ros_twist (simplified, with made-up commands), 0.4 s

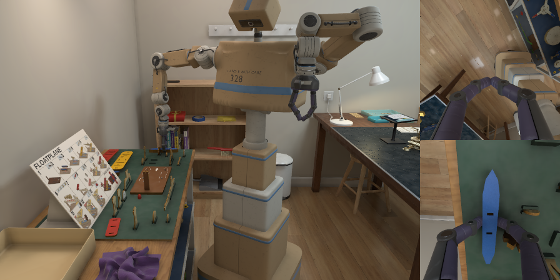R 69 -546 29, 0 0 -100, 86 51 0, 18, tips 0 -18 146, 0 17 147. L 347 320 393, 0 0 -100, 0 -100 0, 0, tips 0 8 145, 0 -5 146. Base. Camera 1438 613 667, -81 -50 -31, -52 85 -1

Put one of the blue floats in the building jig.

right_twist: {linear: {x: 0.003, y: -0.001, z: 0.054}, angular: {x: 0.00, y: 0.00, z: 0.01}}
right_gripper: {position: 0.002}
right_thumb: {thumb_x: 0.000, thumb_y: 0.027, thumb_z: -0.019}
right_index: {index_x: 0.000, index_y: -0.035, index_z: -0.031}
left_twist: {linear: {x: 0.000, y: 0.000, z: 0.000}, angular: {x: 0.00, y: 0.00, z: 0.00}}
left_gripper: {position: 0.000}
left_thumb: {thumb_x: 0.000, thumb_y: 0.000, thumb_z: 0.000}
left_index: {index_x: 0.000, index_y: -0.002, index_z: 0.002}
cmd_vel: {linear: {x: 0.000, y: 0.000}, angular: {z: 0.000}}
